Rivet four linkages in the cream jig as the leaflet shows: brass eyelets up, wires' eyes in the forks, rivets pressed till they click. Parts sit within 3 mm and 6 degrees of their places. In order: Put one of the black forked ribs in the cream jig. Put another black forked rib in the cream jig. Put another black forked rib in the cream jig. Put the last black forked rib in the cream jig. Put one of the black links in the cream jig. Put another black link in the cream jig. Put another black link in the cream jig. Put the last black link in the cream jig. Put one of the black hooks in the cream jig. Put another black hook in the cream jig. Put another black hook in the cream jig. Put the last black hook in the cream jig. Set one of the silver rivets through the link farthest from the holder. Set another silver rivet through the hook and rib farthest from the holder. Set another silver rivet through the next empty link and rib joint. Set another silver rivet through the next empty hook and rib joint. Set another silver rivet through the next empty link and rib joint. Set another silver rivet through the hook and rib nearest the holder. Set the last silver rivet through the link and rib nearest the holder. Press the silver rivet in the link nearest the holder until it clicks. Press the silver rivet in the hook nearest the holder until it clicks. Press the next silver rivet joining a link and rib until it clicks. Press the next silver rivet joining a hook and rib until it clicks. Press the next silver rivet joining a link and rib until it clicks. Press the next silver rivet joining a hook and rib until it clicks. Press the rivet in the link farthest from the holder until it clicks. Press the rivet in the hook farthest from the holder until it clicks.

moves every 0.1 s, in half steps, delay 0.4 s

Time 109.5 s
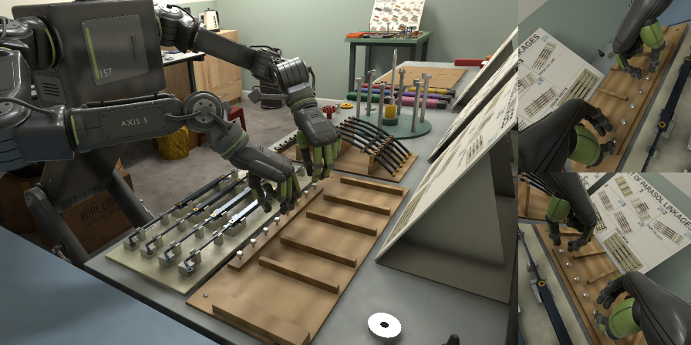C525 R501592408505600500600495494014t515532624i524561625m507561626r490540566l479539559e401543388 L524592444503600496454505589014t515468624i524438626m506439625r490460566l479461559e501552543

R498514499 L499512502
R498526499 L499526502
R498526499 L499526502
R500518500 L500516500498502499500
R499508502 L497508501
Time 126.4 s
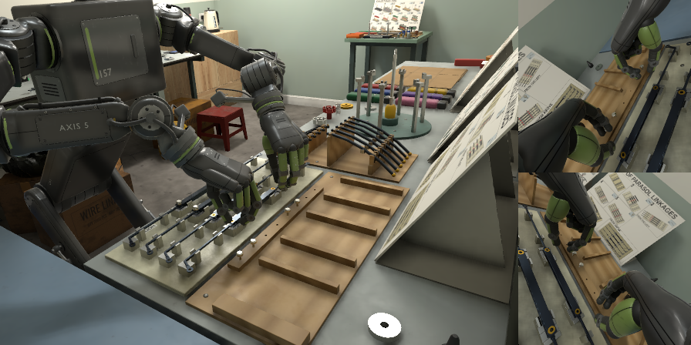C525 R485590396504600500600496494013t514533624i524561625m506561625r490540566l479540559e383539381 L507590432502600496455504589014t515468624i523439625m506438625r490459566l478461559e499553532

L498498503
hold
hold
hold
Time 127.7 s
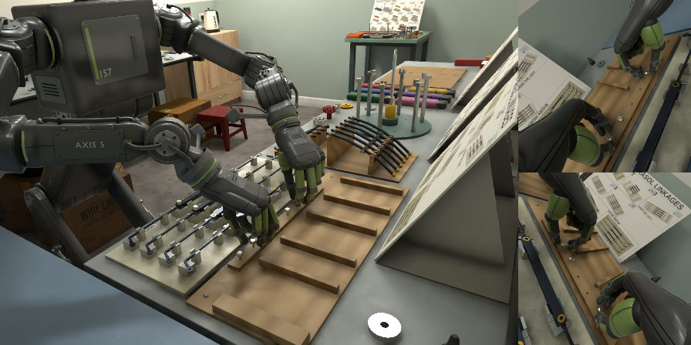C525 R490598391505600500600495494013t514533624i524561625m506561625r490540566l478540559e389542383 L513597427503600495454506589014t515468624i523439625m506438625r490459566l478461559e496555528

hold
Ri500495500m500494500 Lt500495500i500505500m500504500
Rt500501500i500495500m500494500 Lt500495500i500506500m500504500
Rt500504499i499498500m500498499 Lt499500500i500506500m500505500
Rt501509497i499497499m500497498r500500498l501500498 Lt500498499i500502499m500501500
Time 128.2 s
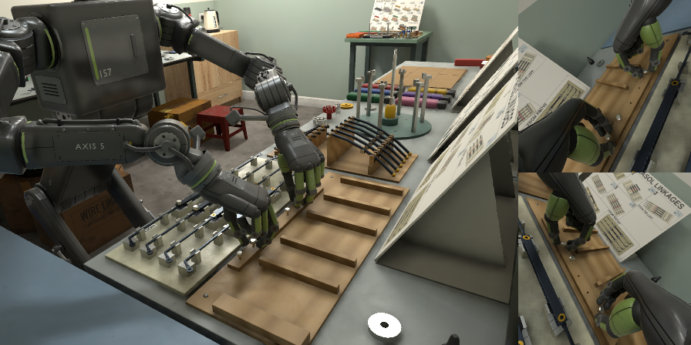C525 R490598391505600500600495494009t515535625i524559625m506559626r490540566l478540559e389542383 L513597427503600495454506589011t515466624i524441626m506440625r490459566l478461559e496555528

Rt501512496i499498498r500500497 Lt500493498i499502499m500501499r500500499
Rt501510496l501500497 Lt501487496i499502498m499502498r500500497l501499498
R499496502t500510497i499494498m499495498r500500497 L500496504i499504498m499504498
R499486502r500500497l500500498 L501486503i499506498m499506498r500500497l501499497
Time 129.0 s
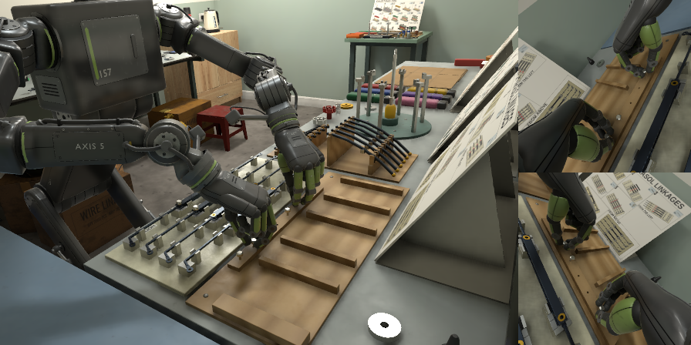C525 R490598391505600500600495494003t515538624i524556626m506556626r490540563l479540556e389542383 L513597427503600495454506589002t515461624i524445625m506443625r490459564l479460557e496555528

R468472534r500501497l500501498 L465472531r500499497l500499498
R449484554l500501498 L445482549
R438492568 L430492559m500505498r500499497l500499498
R436498569r500501499l500501499 L430500559
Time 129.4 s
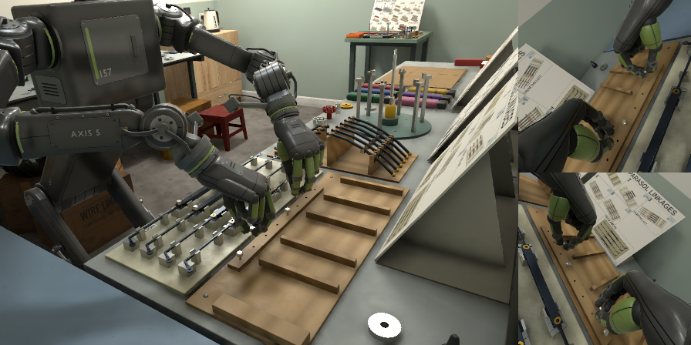C525 R490591392505600500600495494002t515538624i524555625m506556625r490540560l479540554e388539382 L512590428503600495454506589002t515461624i524446626m506444625r490459561l479460555e498551528

R444502560 L437502551
R460504544e480500498 L454506538r500499499l500499498e499506525
R474506529t500510497r499501499 L471510525
R486504515 L486504512
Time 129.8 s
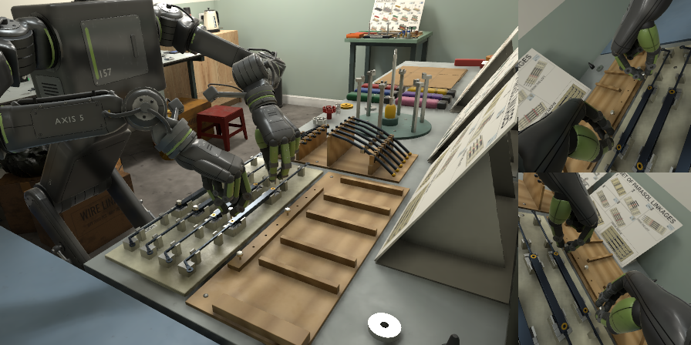C525 R479588404505600499600495494002t515539624i524555625m506556625r490541557l478541551e381539380 L500587438504600495454506588002t515461624i524446625m506443625r490459558l478459553e499553536

hold
hold
hold
R501504503 L499504502502502501500
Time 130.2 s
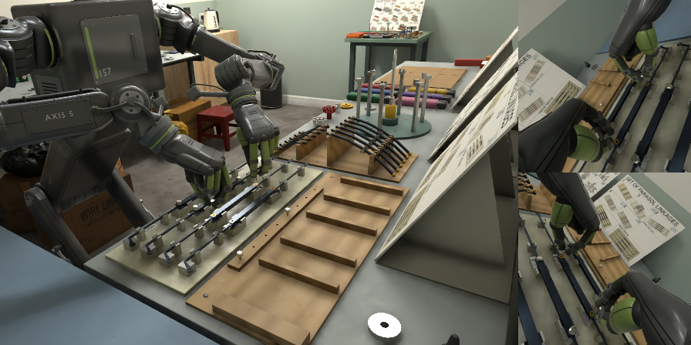C525 R471589412505600499600495494002t515539624i524555625m506556625r490542556l478542551e376539380 L491589445503600495454506588002t515461624i524446626m506443625r490458556l478458551e499555542

R501510503 L499512502
R501514503502500501500 L498514503
R501512503 L498512503
hold
R499500502 L501500503
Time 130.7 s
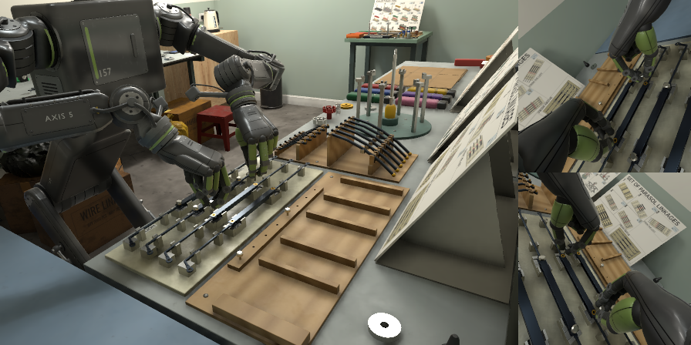C525 R471590412505600499600495494002t515539625i524555625m506556625r489542556l478542551e375540380 L491589445503600496454505589002t515461624i524446626m506443625r490458556l478458550e499556542

hold
hold
hold
hold
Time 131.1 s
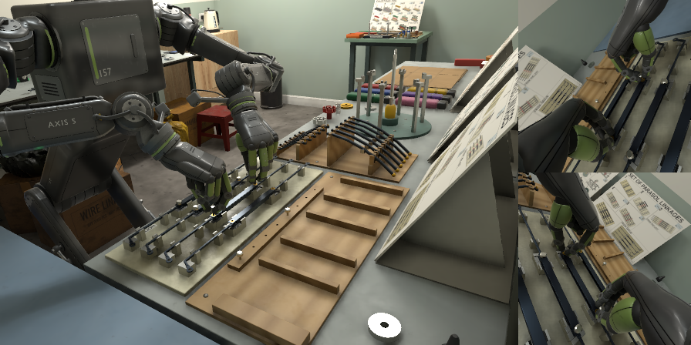C525 R471593412504600500600496494002t515539625i524555625m506556625r489542556l478542551e376541380 L491592445503600496455505589002t515461624i524446626m506443625r490458556l478458550e498557542

R499504502 L499504502
R499510502 L499510502
R498508503 L499510502
hold
hold
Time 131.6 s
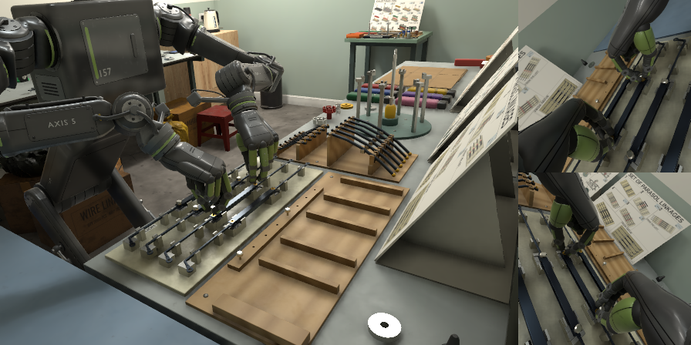C525 R471593412504600500600496494002t515539625i524555625m506556625r489542556l478542551e376541380 L491592445503600496455505589002t515461624i524446626m506443625r490458556l478458550e498557543

hold
hold
hold
hold
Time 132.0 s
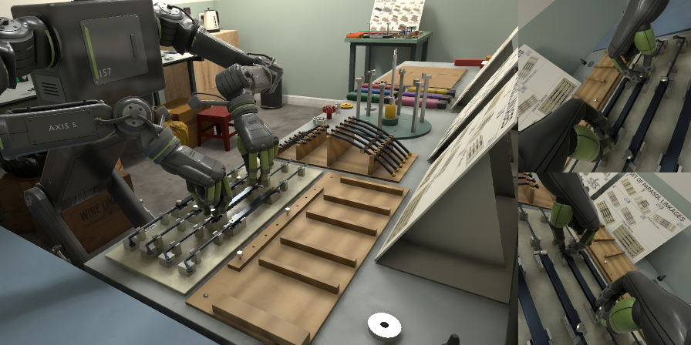C525 R471595412504600500600496494002t515539625i524555625m506556625r489542556l478542551e375542380 L491594445503600496455505589002t515461624i524446625m506443625r490458556l478458550e498558543

L501500503
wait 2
Rt499505498i499497499m500498499 Lt501495499i499503499m500503499
Rt500501500i500499500m500499500 Lt500501500i500501500m500501500
Rt500498500i500502500m500502500 Lt500502500i500498500m500498500
Rt500496500i500504500m500504500 Lt500504500i500495500m500496500
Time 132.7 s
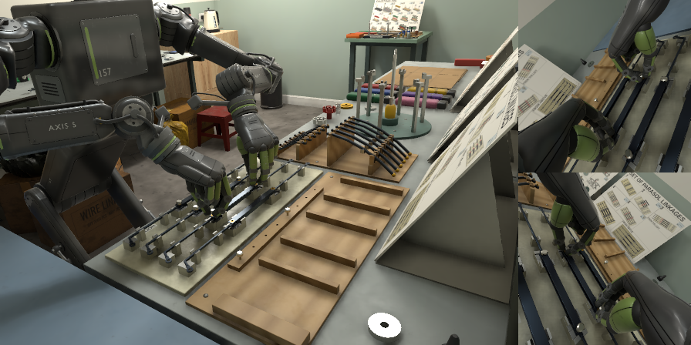C525 R471595412504600500600496494002t515539625i524555625m506556625r489542556l478542551e375542380 L491594445503600496455505589002t515461624i524446625m506443625r490458556l478458550e498558543

Rt500494500i500506500m500506500r500499502l500499501 Lt500504500i500494500m500495500
Ri500505500m500505500r501497503l501498505 Lt500503500
Rt500497500i500503500m500502500r500499506l500499503
Rr500499504l501498506 Li500497501m500501500
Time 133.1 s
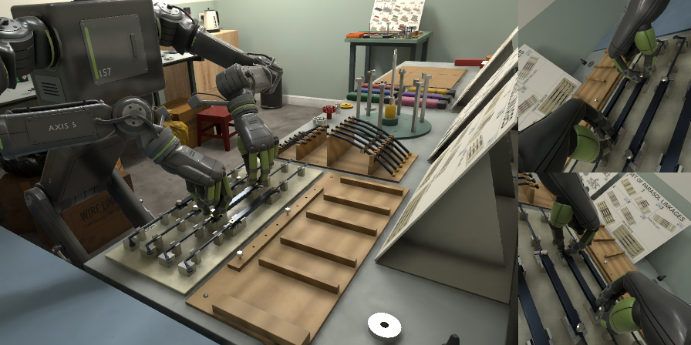C525 R471595412504600500600496494005t515537625i524556626m506557626r489542556l478542551e375542380 L491594445503600496455505589005t515464625i524446625m506442625r490458556l478458550e498558543

R501492503t500501500m501499500r500500503 L499492502i500497501
R499480502r500500502 L499480502
R504474493r500500502l500500502 L503474495i500497500r500501502l500501501
R511480478r500500502 L511478481i500499500l500501503
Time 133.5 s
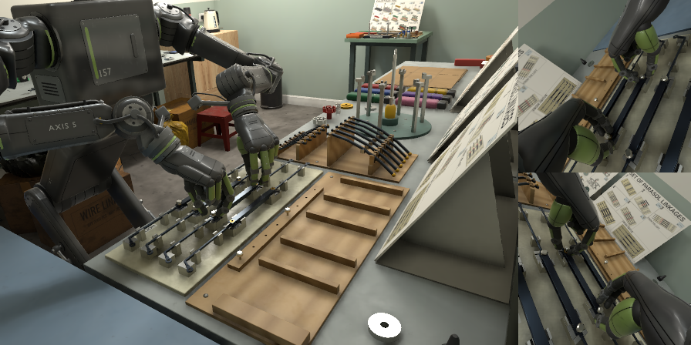C525 R471595412504600500600496494015t515532625i524562626m506563626r490540560l478540555e375542381 L491594445503600496455505589012t515467625i524442625m506438626r490458556l478458550e498558543

R520488458r500500502 L521488464m500499500r500502506l501502506
R528494442r500500502 L532494447r500501504l501501504
R535496430r500500502 L540494437t500501500
R538498425 L543496432r500500502l501501503
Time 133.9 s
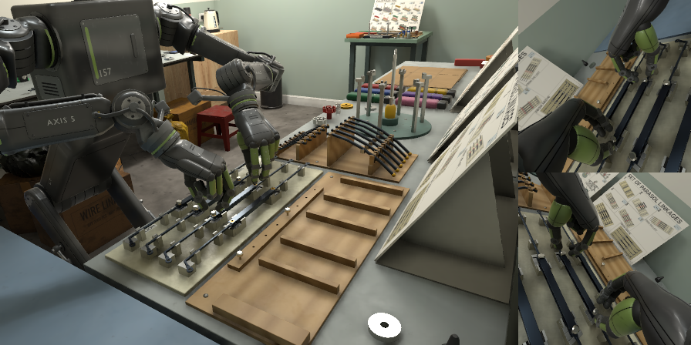C525 R472591411504600500600496494014t515532625i524562626m507562626r490540563l478539559e376540380 L492590444503600496455505589013t515467624i524438626m506439625r490458557l478459551e498557542

R536498428498500499500 L542498434
R532500435e522492502 L537502443r500500502e491484448
R524504452 L528504456r500500502l500500502e491488460
R516508470 L518510474r500500502e492496474
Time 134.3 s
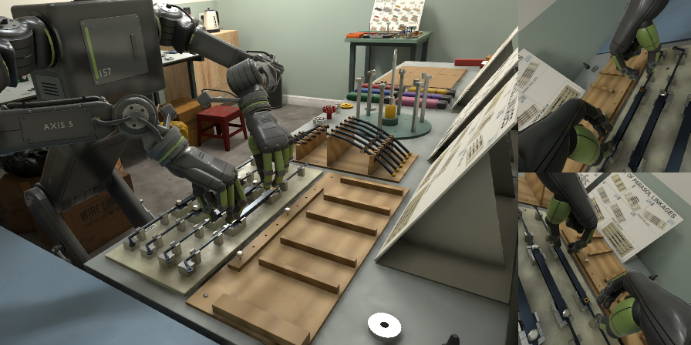C525 R478590397504600501600496494014t515532625i524562626m507562626r490540566l478539559e377539380 L500590432502600496455504589014t515467624i524438626m506438625r490459562l479460556e498554533

R506508485 L510508487r500500502
R502504497
L499498502
hold
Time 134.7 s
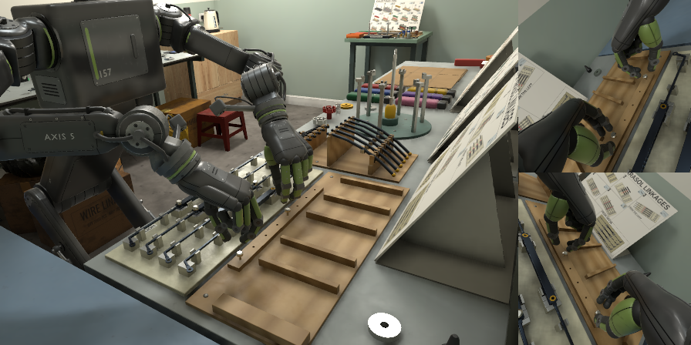C525 R484591384504600500600496494014t515532625i524562626m507562626r490540566l478539559e382537380 L507591420502600496455504589015t515468624i524438626m506438625r490460564l479461559e496551521

hold
R499512502 L499512502498500499500
R499524502 L497524501
R499524502 L499526502
R499516502 L499516502
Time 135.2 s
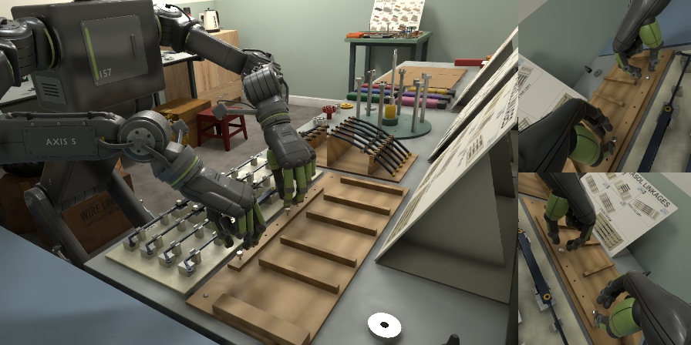C525 R485592383505600500600495494014t515532625i524562626m507562626r490540566l478539559e383538381 L508592419503600496455505589015t515468624i524438626m506438625r490460566l479461560e495551519

R498508503 L499508502
hold
hold
hold
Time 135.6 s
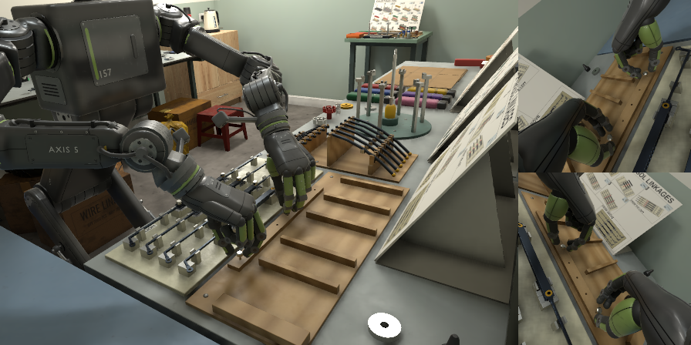C525 R485597382505600500600495494014t515532625i524562626m507562626r490540566l478539559e383540381 L508596419503600495455505589015t515468624i524438626m506438625r490460566l479461560e494553519

hold
hold
L500496504
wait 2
R501498503
hold
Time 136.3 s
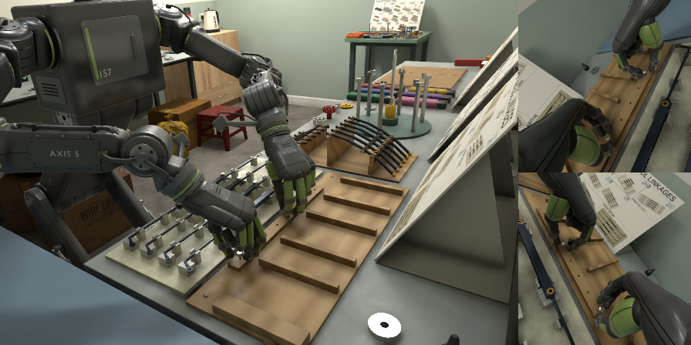C525 R485598383505600500600495494014t515532625i524562626m507562626r490540566l478539559e383541381 L508597418503600495455506589015t515468624i524438626m506438625r490460566l479461560e494554519

Rt500506500i500494500m500494500 Lt500495500i500507500m500505500
hold
Rt500506500i500494500m500494500 Lt500495500i500508499m500505500
Rt500505500i500493500m500494500 Lt500495500i499507499m500506500
Rt501505498i499498499m499498499 Lt500500499i499502500
Rt501509497i499496498m499497498r500501498l501500499 Lt500496499i499502499m500501499
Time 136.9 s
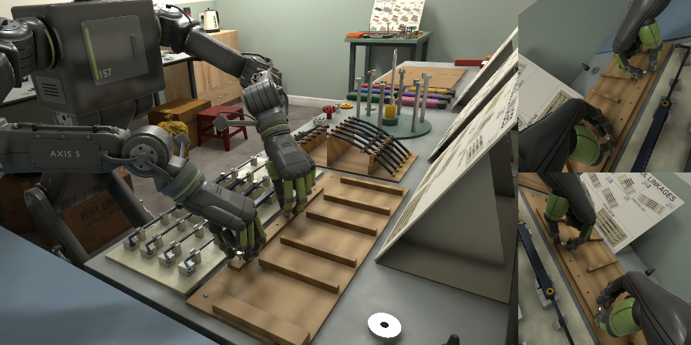C525 R485598382505600500600495494009t515535625i524559626m507559626r490540566l478539559e383541381 L508597419503600495455506589010t515466625i524441626m506440626r490460566l479461560e494554520

Rt502513495i498496497m499496497r500500497l501500497 Lt501491497i499504498m500502498r500500498l500500499
Rt501512496 Lt501489497i499505498r500500497l500500497
R499494502i498494498m500495497r500500497 L499496502t501492497i499504498m500503498l501500497
R499486502r500500497l501501498 L499486502t500493498r500500497
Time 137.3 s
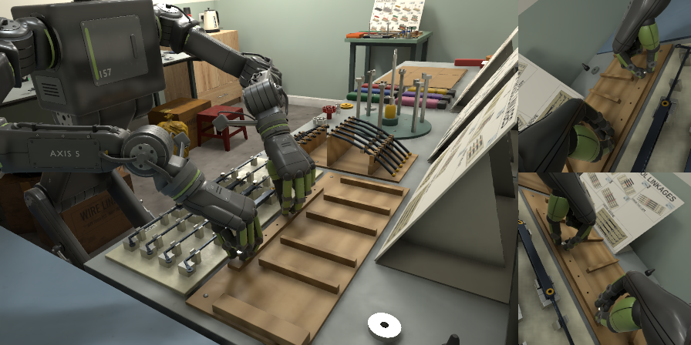C525 R485598383505600500600495494004t515537625i524555626m506556626r490540566l478539559e383541381 L508597419503600495455506589005t515465625i524446626m506445626r490460566l479461560e494554520

R501474503m500495498l501501498 L499476502m500504498r500500497l501499498
R501464503r500500497l500501498 L501466503l500500498
R499460506 L499460506i499504499r500500497l500500498
R493464519r500501497l500500498 L494462518l500500498
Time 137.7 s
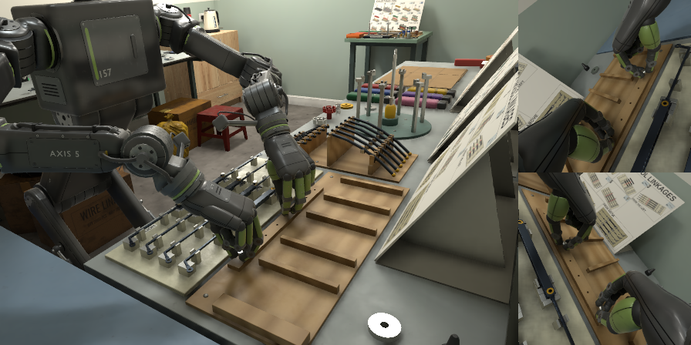C525 R485598382505600500600495494002t515539624i524556626m506555625r490540562l479539556e383541381 L508597419503600495455505589003t515462624i524446626m506444625r490460563l479461557e494554519

R491472539 L488472535
R486484562r500501498l500501498 L482484554r499499498l500499498
R484492577 L478492568
R483498576e500500500 L479498567e512506558
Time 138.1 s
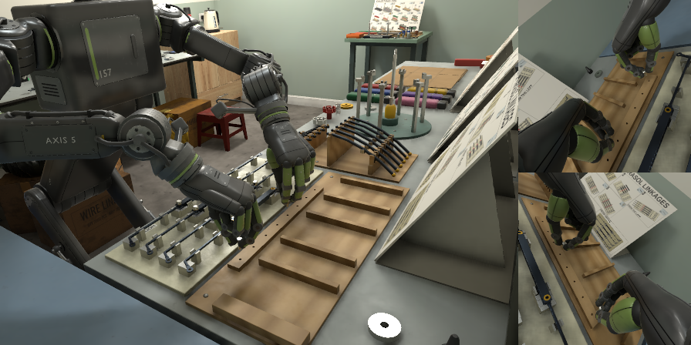C525 R485591383505600500600495494002t515539624i524556626m506555625r490540559l479540554e383538381 L507590419503600495455506589003t515463624i524446625m506444625r491460560l479461555e495551519

R484500565r499501499l500501499 L481502559t501492497m500504498r500499499l500499499e510504550
R490504548 L486506543t501493498e505504535
R492508533 L491506527r500498499
R495502516i499493498r500502499 L495502513t500494498r500499500
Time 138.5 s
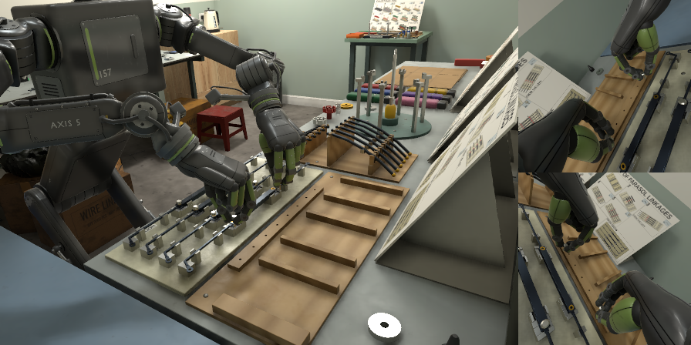C525 R482588397505600500600495494002t515539624i524556626m506555625r490541557l478541552e382538380 L504587431503600495455506589003t515463624i524446626m506444625r490459558l479460552e498552529

R499500506 Lm500503499
L499498502
hold
L499500502
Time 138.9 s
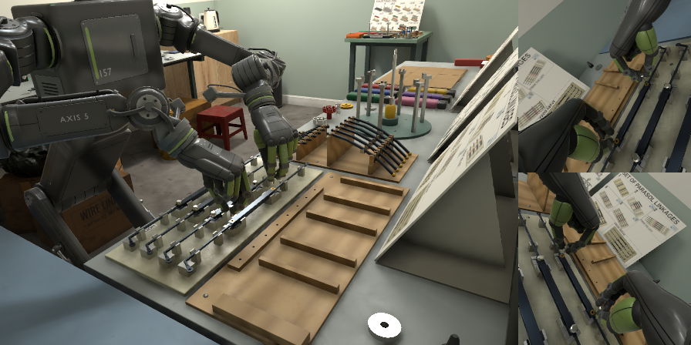C525 R480589406505600500600495494002t515539624i524556626m506555625r490542556l478542551e382538380 L501588439503600495455506589003t515463624i524446626m506444625r490458557l478459552e499553538

R499504502 L499506502
R501512503 L499512502500498500500
R500514504 L499512502
R498512503 L499510502
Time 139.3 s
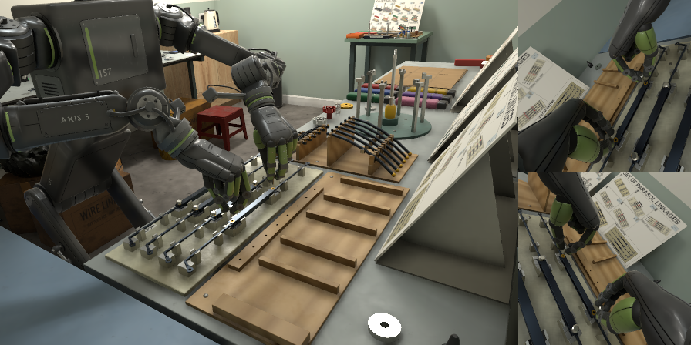C525 R480589406504600500600496494002t515539624i524556626m506555625r490543556l478542551e382539381 L501589439503600495455506589003t515463624i524446626m506444625r490458557l478459552e499553538

R499506502 L499506502
hold
hold
hold
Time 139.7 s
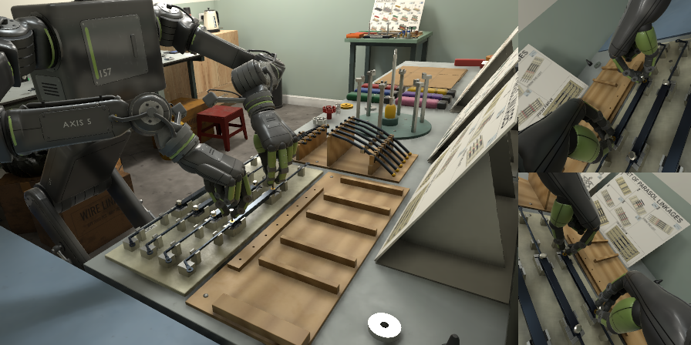C525 R480592406504600500600496494002t515539624i524556626m506555625r490543556l478542551e382540381 L501591439503600495454505589003t515463624i524446626m506444625r490458557l478459552e499555538

R499504502 L501506503
R499510502i498493497 L501510503
R499508502 L499508502
hold
hold
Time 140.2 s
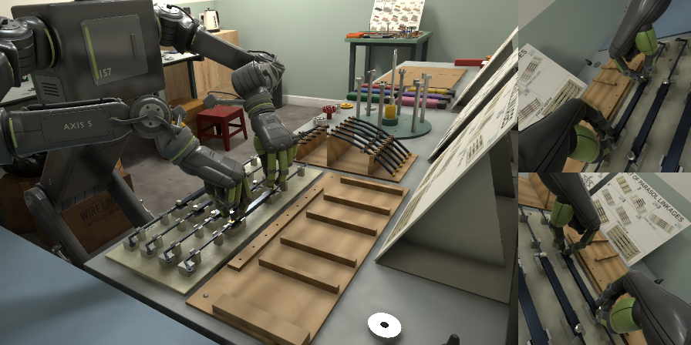C525 R480593406504600500600496494002t515539624i524556626m506555625r490543556l478542551e382540381 L501592439503600495454506589003t515463624i524446626m506444625r490458557l478459552e499555538

Lt500493498m500504498
Rt501508498i499495498m500497499 Lt500495498i499503499m500503498
Rt500503499i500498499m500499499 Lt500498500i500501500m500501500
Rt500499500i500501500m500501500 Lt500501500i500499500m500499500
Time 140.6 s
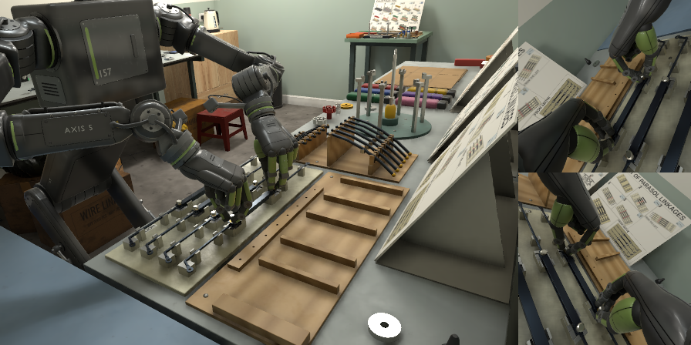C525 R480595406504600500600495494002t514539624i524556626m506555625r490543556l478542551e382541381 L501594439503600495454506589003t515463624i524446626m506444625r490458557l478459552e498556539

Rt500497500i500504500m500503500 Lt500503500i500497500m500497500
Rt500495500i500505500m500505500 Lt500505500i500495500m500495500
Rt501495500i499505500m500506500r500498503l501498503 Lt500504500
Rm500504500r500499503l500499503 Lt500501500
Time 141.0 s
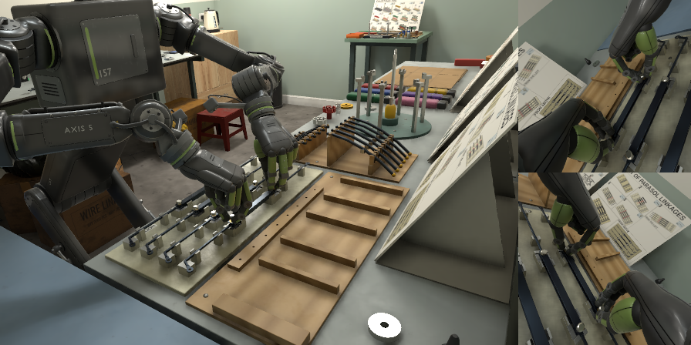C525 R480595406504600500600496494003t514538625i525556625m506556625r490543556l478542551e382541381 L501594439503600495454506589004t515463624i524446626m507443626r490458557l478459552e498556539

Ri499501500m500501500r500498506l500499504 Li500497500r500500502l500501502
R499496502r500499503l500499502 L499496502
R499486502l501497504 L499486502t500501500r500501504l500501504
R499474502r500498503l501498503 L501474503t500501500r500502504l501501504
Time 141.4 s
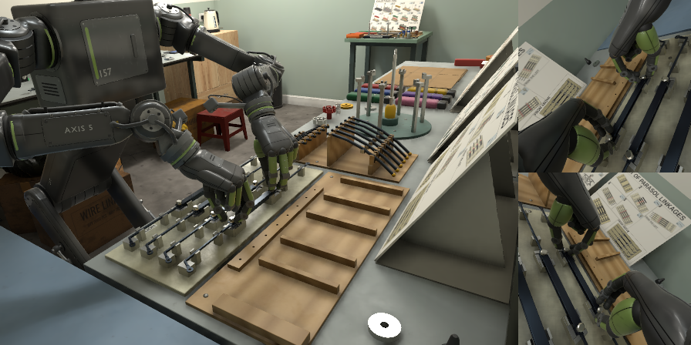C525 R480595406504600500600496494013t514533625i524561625m506561625r490542557l478541552e382541381 L501594439503600495454505589013t515468624i524441626m507439626r490458557l478459552e498556539

R501472498500500507500r500498503l501499503 L503472502507500504500r500500503l501501504
R503476495501498514500r500499503 L503476502512500507500r500500502l501501503
R502486497r500500502 L503484499509500505500r500500502l500500502
Rl500501501 Ll500500502
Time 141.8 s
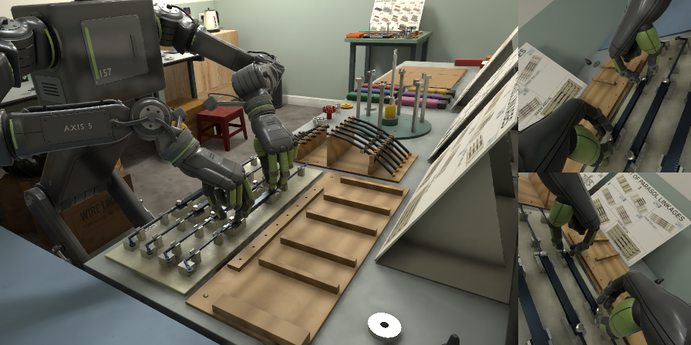C525 R480593406504600500600496494014t515532625i523562625m506561625r490541561l478539556e382541381 L501592439503600495454505589014t515467624i524439626m507438626r490458560l478460555e498556539

Rr500501501 Lr500500502
R498496503r500501501 Lr500500502
hold
Lr500501501
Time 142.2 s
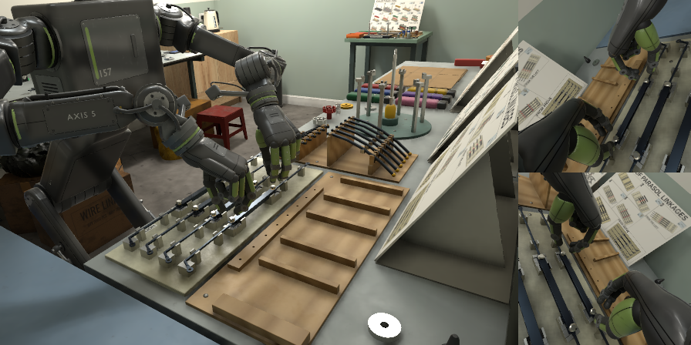C525 R481589405498600501600502495014t515532625i523562625m506561625r490539565l479538559e385538381 L502588439499600501454498589014t515468624i524439626m507438626r490459564l479461558e500552536

Lt504498500i500495501
Lt527488497i501480502m500488504r500501507l500500501
Lt545470485i503444491m500456504r498493532l499500516
Lt546453469i502434480m499427490r494453553l492478540
Lt523445458i501444473m498428477r491409534l483435537
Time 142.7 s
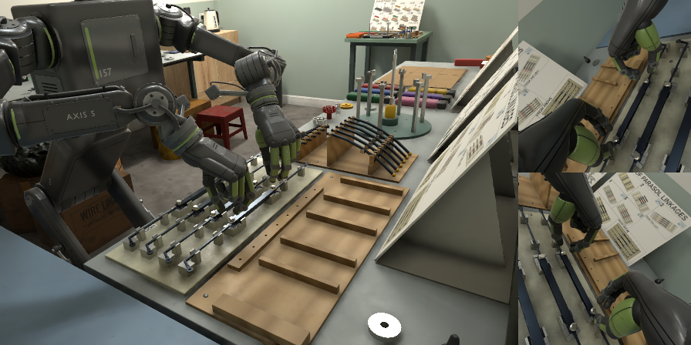C525 R480589405498600500600502495014t515532625i523562625m506561625r490540566l479539559e385538381 L501588439500600501454499589014t515468624i524439626m507438626r490459566l479461560e500552535

Lt495453462i500470478r491408504l482420511
Lt490474478i500487488r499442483l487442490
Lt493492495i499498499m499497497l497478488
Lt499508506i493522518m499522514r503505503
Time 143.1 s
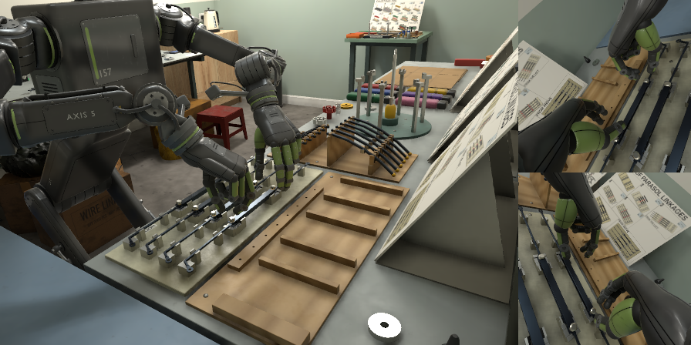C525 R480589405498600500600502495014t515532625i523562625m506561625r490540566l479539559e385538381 L502588439500600501454499589035t559443612i527389621m507397630r488453599l478460578e500552535

Lt494522513i489555529m499569515r503543516l502517510
Lt482535511i492580523m501597483r506586498l510559507
Lt470544501i498572507m502578455r506586462l516575480
Lt471538495i501543498r504554451l514557462
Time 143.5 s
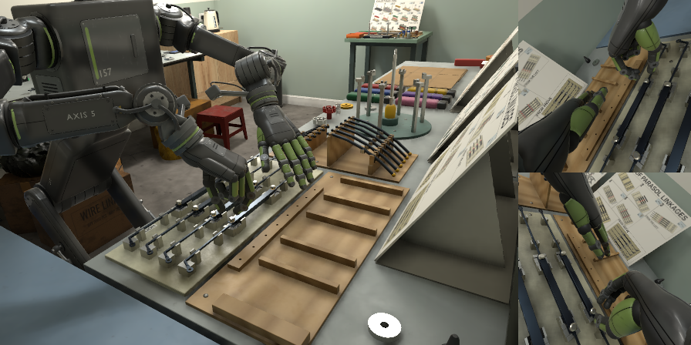C525 R480589405498600500600502495014t515532625i523562625m506561625r490540566l479539559e385538381 L502588439500600501454499589028t560398576i527359599m505352608r482362604l460383591e500552535

Lt481522494i501515497l509523464
Lt490511497i500502499m501502493r501502489l504503484
Lt494503496i499498501m500501495r501500494l501501494
Rt504502500i501504501m500501500 Lt498501497r500500495l500499496
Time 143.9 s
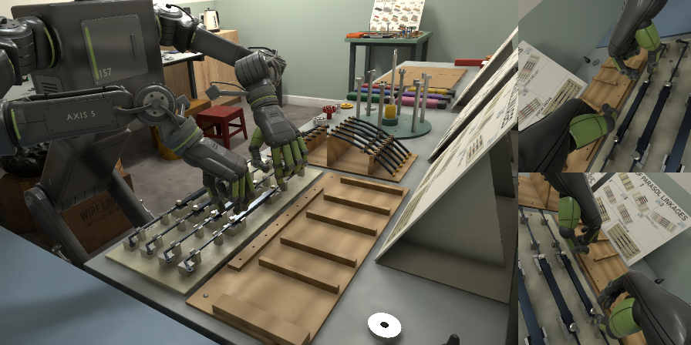C525 R480589405498600501600502495014t515532625i523562625m506561625r490540566l479539559e385538381 L501588439500600501454499589000t542430588i517435628m505449600r488444605l468439599e500552535

Rt527514496i503526501m501512504r500499505l500500501 Lt498502497
Rt546531484i504553493m501544504r498509535l499500516 Lt498502499i500502500l500499498
Rt546547468i502566479m499572491r494551554l492521540 Lt498501499i500501500
Rt522554458i500553474m498572478r493595532l483564537
